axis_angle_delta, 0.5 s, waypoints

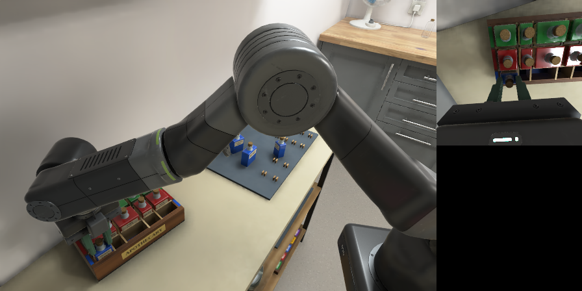R 722 56 86, 0 0 -100, -57 -82 0, 26. Base. Camera 432 375 638, 10 -79 -61, -99 -16 4

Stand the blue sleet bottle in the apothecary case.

position: -0.7 -2.1 3.5; rotation: -0.07 0.02 1.00 1.0
base: 0.0 0.0 0.0
